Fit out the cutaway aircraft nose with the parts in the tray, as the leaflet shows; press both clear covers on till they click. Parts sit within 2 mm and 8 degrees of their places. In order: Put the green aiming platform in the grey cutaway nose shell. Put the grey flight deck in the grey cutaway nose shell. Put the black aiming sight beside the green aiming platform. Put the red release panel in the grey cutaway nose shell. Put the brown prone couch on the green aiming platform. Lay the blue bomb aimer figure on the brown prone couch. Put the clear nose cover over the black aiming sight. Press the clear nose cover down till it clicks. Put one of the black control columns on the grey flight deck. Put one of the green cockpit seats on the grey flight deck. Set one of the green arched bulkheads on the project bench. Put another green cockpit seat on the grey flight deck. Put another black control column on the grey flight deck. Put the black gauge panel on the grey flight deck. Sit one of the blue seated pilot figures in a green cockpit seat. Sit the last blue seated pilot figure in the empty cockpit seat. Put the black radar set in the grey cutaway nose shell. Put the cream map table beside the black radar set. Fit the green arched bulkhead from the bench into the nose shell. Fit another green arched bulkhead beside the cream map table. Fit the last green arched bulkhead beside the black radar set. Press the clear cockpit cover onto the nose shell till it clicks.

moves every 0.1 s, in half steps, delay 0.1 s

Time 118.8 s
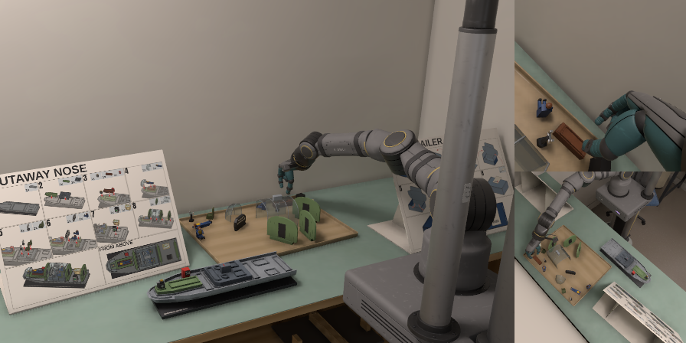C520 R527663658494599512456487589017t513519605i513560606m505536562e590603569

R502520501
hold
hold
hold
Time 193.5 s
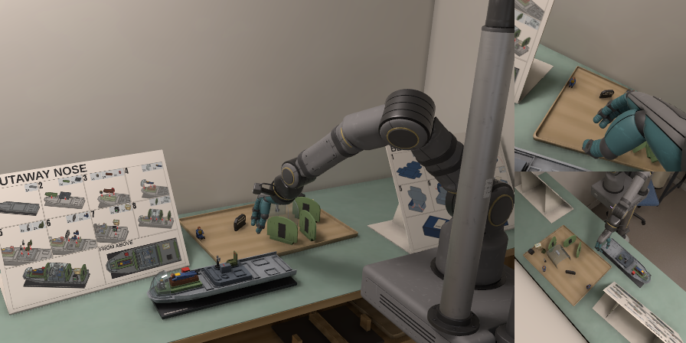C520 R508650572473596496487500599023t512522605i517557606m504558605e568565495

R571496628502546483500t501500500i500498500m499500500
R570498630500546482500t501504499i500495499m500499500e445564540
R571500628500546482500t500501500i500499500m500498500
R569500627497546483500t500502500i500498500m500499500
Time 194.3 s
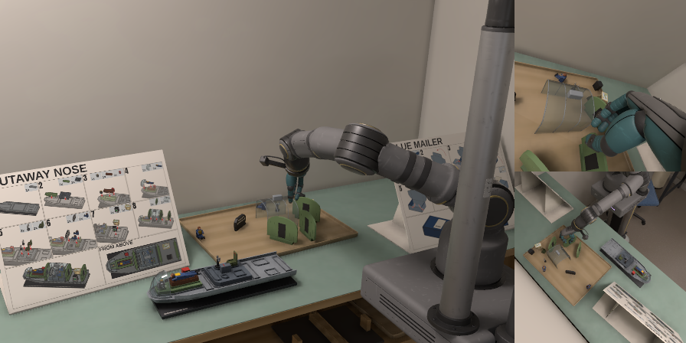C520 R533650618495600502543500590016t513525604i517553605m503554605e554585518

R553510595494532490500
R544510577495528493500
R530512553498518495500
R517512533499512497500
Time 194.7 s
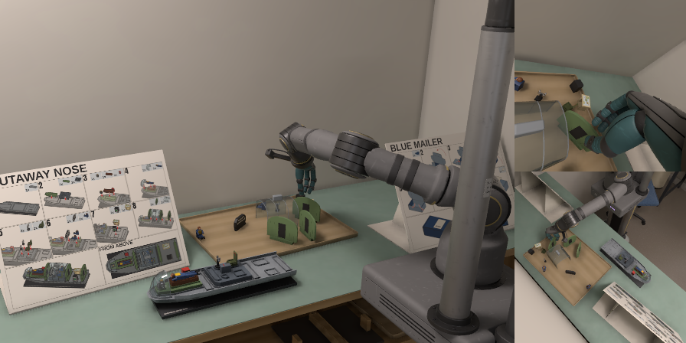C520 R540652630499600500556500583017t513525604i517554605m503554605e555593534

R508508515
hold
R502500501500500500500
R502498501
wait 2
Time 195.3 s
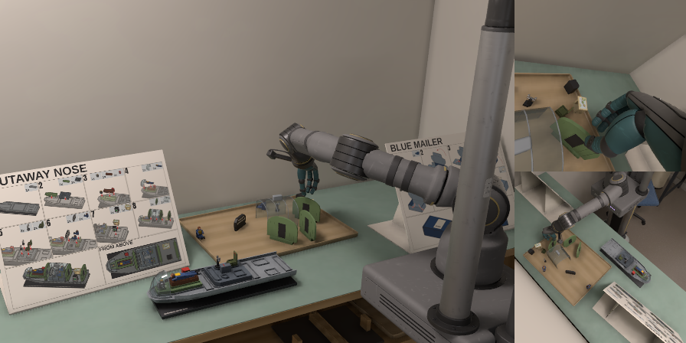C520 R541653632500600500558500582017t513525604i517554605m503554605e556595537

R504506502
R504514500
R504528500
R503536499
R502536501
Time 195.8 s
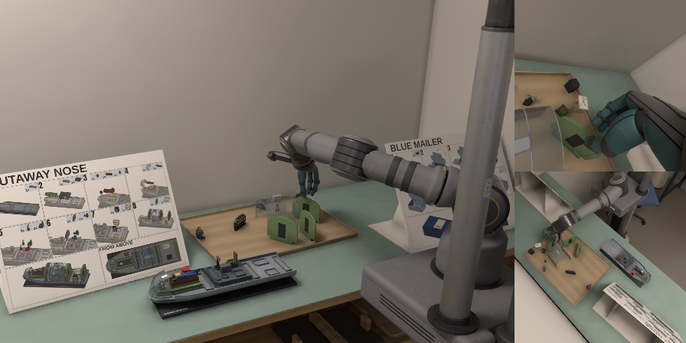C520 R541656632500600500558500582017t513525604i517554605m503554605e556596537

R502528501t500502500i500497500m500497500
R502516501t500504500i500495500m500495500
R502508501500502500500i500495500m500495500
Rt500504500i500494500m500495500
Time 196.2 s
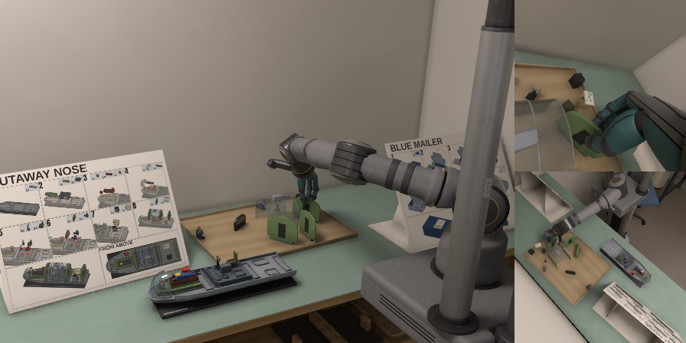C520 R541661632500600500558500581010t513528604i517550606m504550605e555598537

R502500501t500503500i500494500m500495500
Rt500503500i500494500m500495500
Rt500504501i500495500m500495500
Rt500502499m500499499
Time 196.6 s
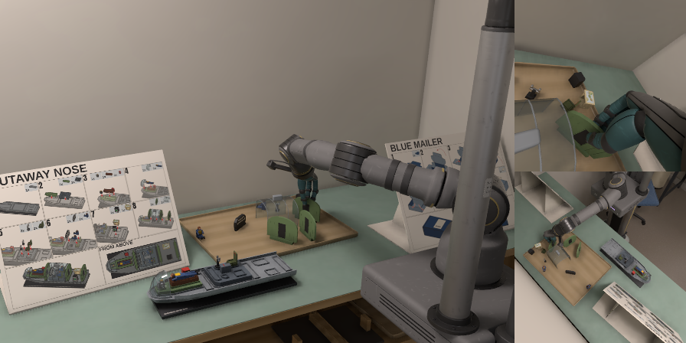C520 R541661632500600500559500581003t513530605i518545606m503545606e555598537

Rt501509496i500494497m500498498
R502492501t501516493i499491495m500496497
R505480503t502517493i499491495
R518464509t502518493i499490495m500494497e502486501
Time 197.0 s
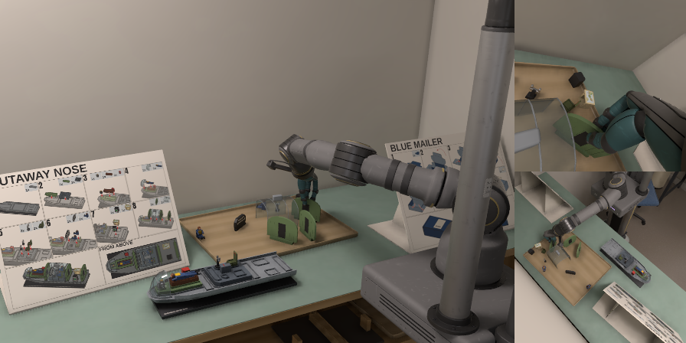C520 R541660632500600500559500581000t513531604i517543606m503545605e555598537

R536454518t502517494i499489495
R564450534t502516494
R590454549i499488495
R617468562500498500500
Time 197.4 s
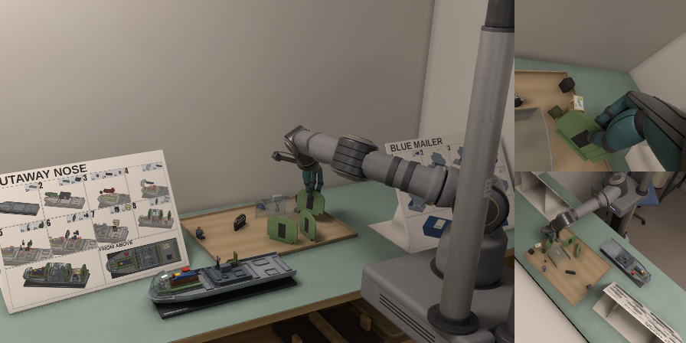C520 R548653636500600500559500581000t513532604i516544605m502544605e557593539

R631486569
R630510566
R614530558e533510552
R583548543e524524543
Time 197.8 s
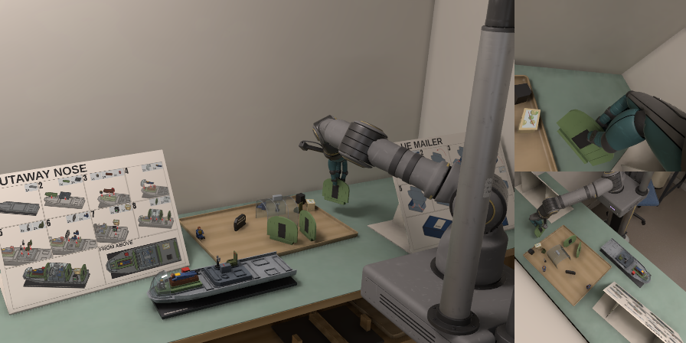C520 R572652648500600500558500582000t513532604i515544606m503544605e564590548

R553556528
R527550513
R513538506t501515494i502486494m501496498
R504522502
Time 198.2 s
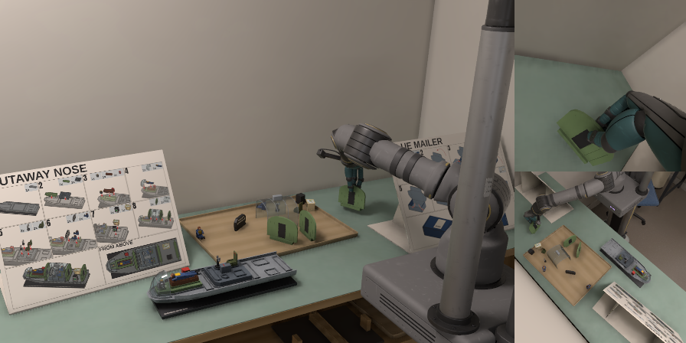C520 R579661652500600500558500582000t513532604i517544606m503544605e566595553

hold
Ri494491496m501494497
hold
hold
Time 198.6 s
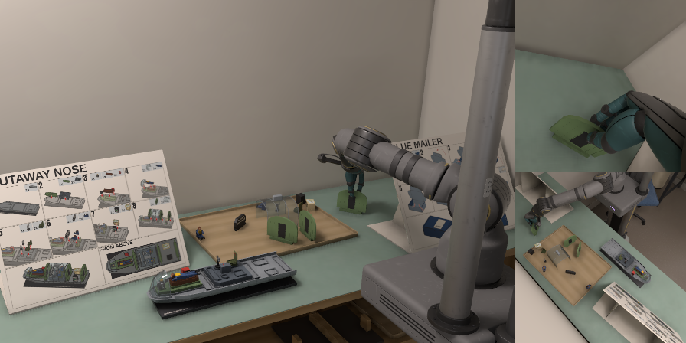C520 R579662652500600500558500582000t512531604i519542605m503545605e566595553

Rt502508498i500495498m500497499
Rt501500500i504498499m499500500
Rt501499500i504500500m500501500
Rt501498500i502501500m500502500
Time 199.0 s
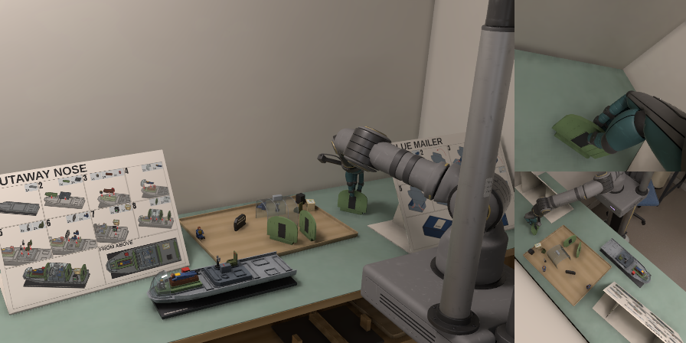C520 R579662652500600500558500582002t512530604i520543605m503545605e566595553

Rt501498500i501502500m500503500
Rt500498500i501503500m500504500
Rt500494500i500510500m500507500
Rt500496500i499509500
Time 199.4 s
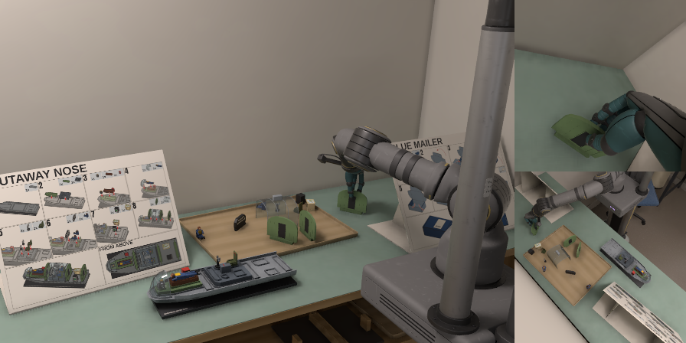C520 R579662652500600500558500582010t512526604i521547605m503550605e566595553

Rt501498500
Ri498503500
Ri498501500
hold
Ri499500500
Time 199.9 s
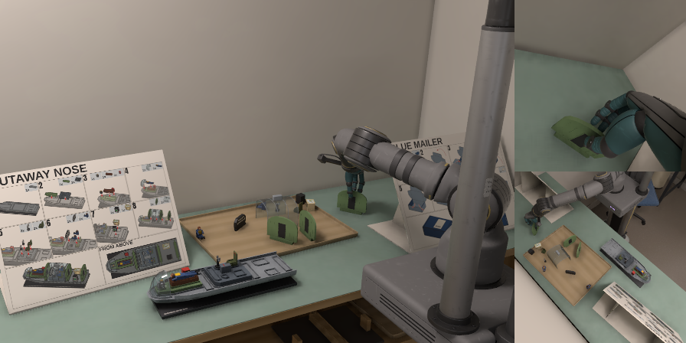C520 R579662652500600500558500582017t513524604i518554605m503554605e566595553

hold
R502492501
R502482501
R502472501
R501468498
R501474498
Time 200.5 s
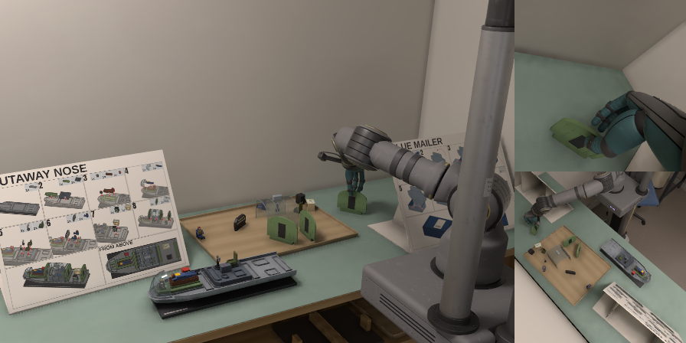C520 R579659652500600500558500582017t513524604i518554605m503554605e566593552

hold
R502494501
hold
hold
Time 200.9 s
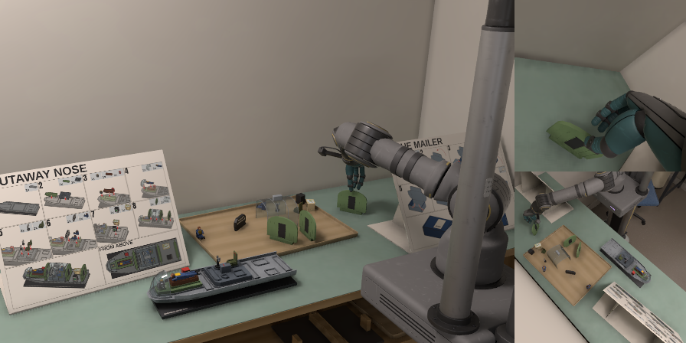C520 R579657652500600500558500582017t513524604i518554605m503554605e566592552

Rt500499501i500502501
Rt500492502i499511502m501494495
Rt500480502i497523502m501484480
Rt500471499i496529498m501483467
Rt500473497i496524496m501490466
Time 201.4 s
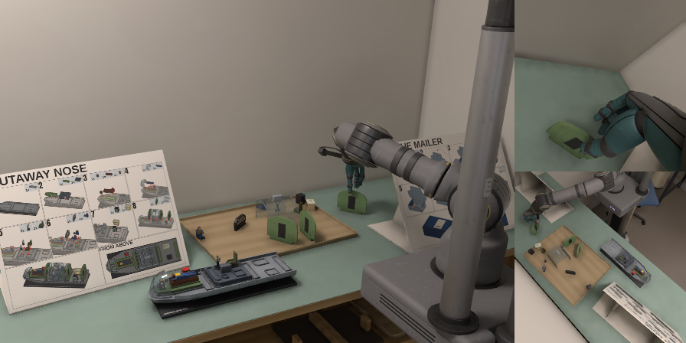C520 R579657652500600500558500582044t513502606i515580607m504537579e566592552

Ri498513497m501497480
Ri498507498m501500490
Rm500500496
Rm500501497
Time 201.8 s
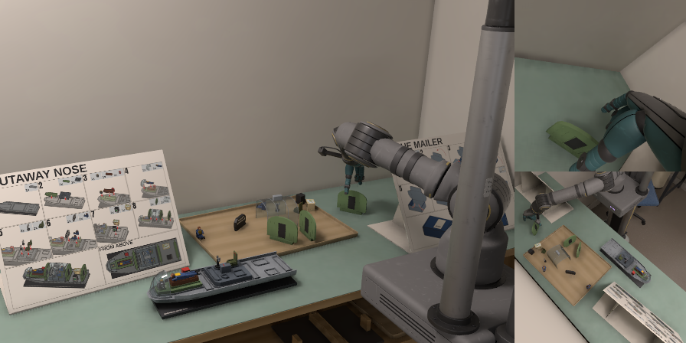C520 R579657652500600500558500582060t513490603i513588604m505536564e566592552

R498496499t500509501i500495501
R494488499502500501500t500511501i500491501
R477482497503502504500t500513501i500488501
R454482493504502506500t500512500i500492499
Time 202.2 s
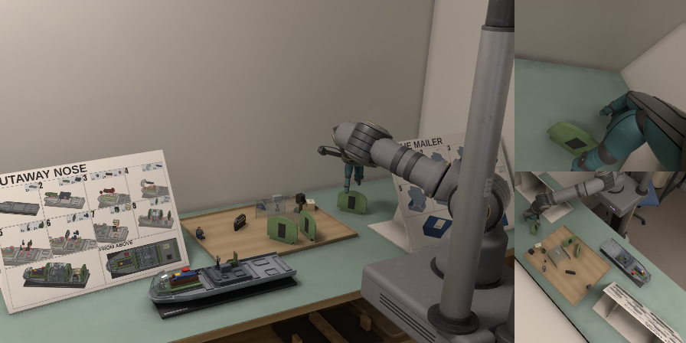C520 R576655651499600501558500581042t513502605i513576607m505537563e566592551

R424490487506504510500t500512500
R395498482510504512500t500512500i500495499
R377508478513506515500t500511500i500490500
R367518477512506517500t500509500i500488500
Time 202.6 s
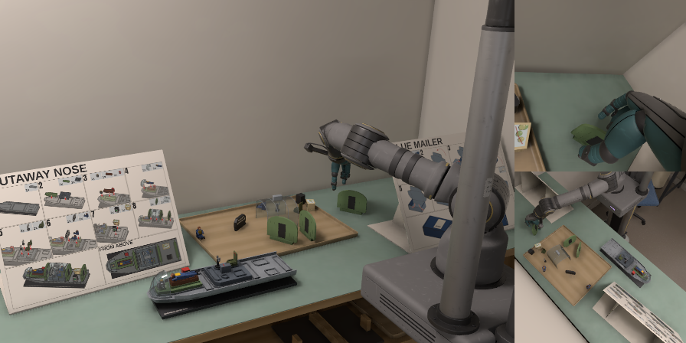C520 R561654649493600506560499580027t513514605i513569606m505537563e562593547

R377526478510506516500t500498500i500498500
R393530481509506513500t500504499i500495499m500500499
R424528487506504510500t500501500i500497500m500499500
R451526491505502507500t500503499
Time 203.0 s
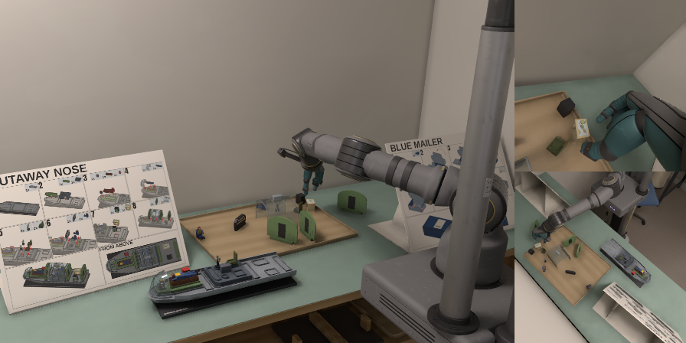C520 R542659646486598512563500578019t513518604i513562605m505537562e559600545

R477518497t501509498i501490498m500500498
R492510498t500501500i500499500m500501500
Rt500505499i500494499m500500499
Rt499497501i499503501m500500501
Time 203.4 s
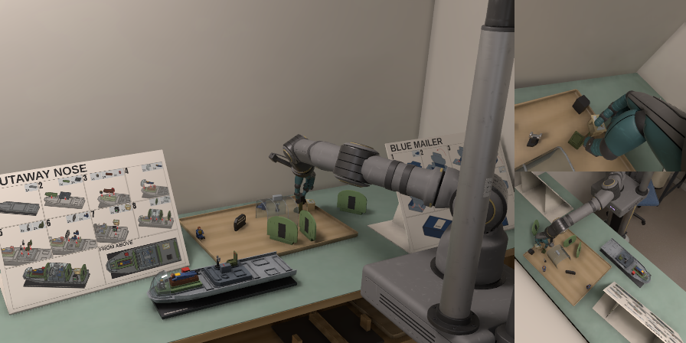C520 R538661645484598513563500578011t513523604i513556605m505536561e559602545

Rm500500501
hold
R502502501
R504506502501500503500
R504518502
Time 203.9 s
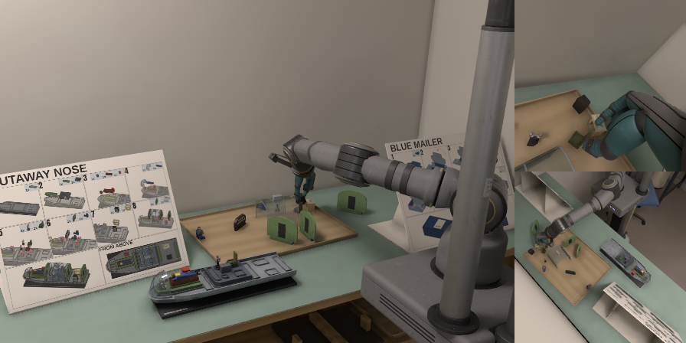C520 R538662645484598513563500578015t513520604i513559605m505537562e559602545

R504528500e497518496
R503534499
R502528501
R502518501
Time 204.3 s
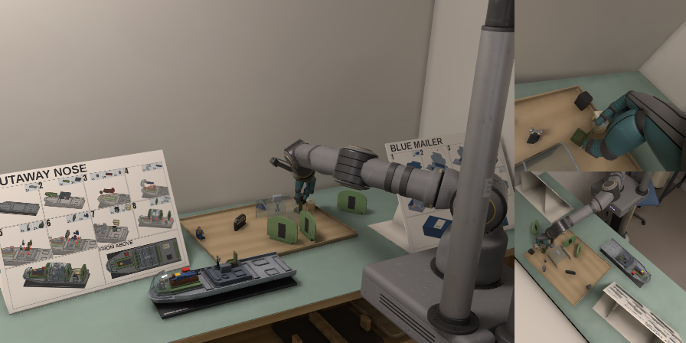C520 R539667645483598513563500578015t513520604i513559605m505537562e558605545

Re504492506
Re507476508
Rt500501500i500499500e510470512
Rt500505500i500495500
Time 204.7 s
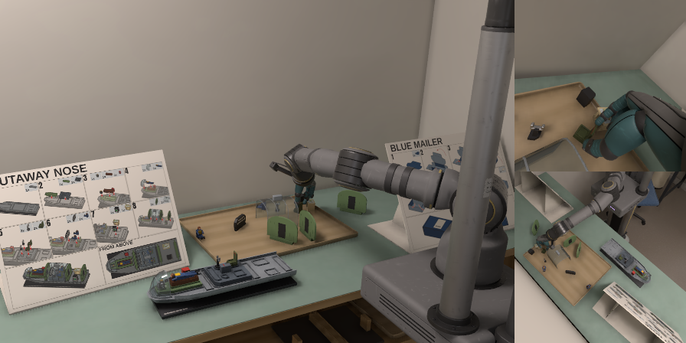C520 R539668645483598513563500578015t513520604i513559605m505537562e559602546

R502502501e507486508
Rt500505500i500494500e505492504
Rt500504500i500494500
Rt500504500i500494500
